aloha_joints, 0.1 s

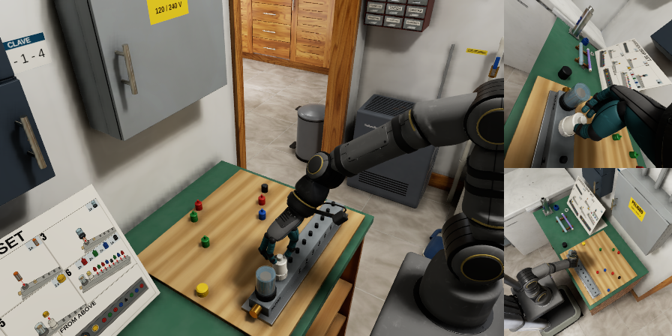R joints -19 1 -14 131 54 36 -94, 398 121 942, 0 0 -100, 54 84 0, 22, tips 13 22 104, 17 57 105, 3 57 105. Torso joints 530. Base. Camera 113 639 1579, 47 -68 -57, -83 -55 -2
[-0.324, 0.020, -0.239, 2.282, 0.941, 0.636, -1.640, 0.28, 0.013, 0.022, 0.104, 0.017, 0.057, 0.105, 0.003, 0.057, 0.105, 0.530, 0.000, 0.000, 0.000]

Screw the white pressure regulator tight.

[-0.257, 0.220, -0.233, 2.040, 0.831, 1.045, -2.030, 0.28, 0.013, 0.022, 0.104, 0.017, 0.057, 0.105, 0.003, 0.057, 0.105, 0.530, 0.000, 0.000, 0.000]
